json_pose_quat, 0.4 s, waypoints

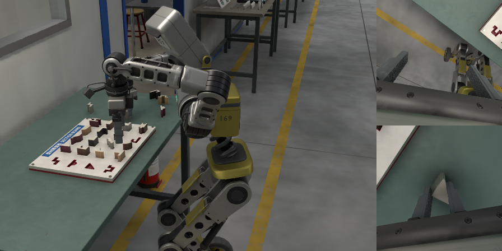R 329 -357 34, 0 0 -100, 59 -81 0, 27. L 303 385 294, 0 0 -100, 0 -100 0, 110. Base. Camera 185 1669 907, -6 -90 -42, -100 7 -1
{"right": {"position": [0.329, -0.357, 0.034], "rotation": [0.001, -0.951, -0.308, 0.001], "gripper": 0.027}, "left": {"position": [0.303, 0.385, 0.294], "rotation": [0.000, -1.000, 0.000, 0.000], "gripper": 0.110}, "base": [0.000, 0.000, 0.000]}

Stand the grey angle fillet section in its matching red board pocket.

{"right": {"position": [0.329, -0.357, 0.068], "gripper": 0.000}}
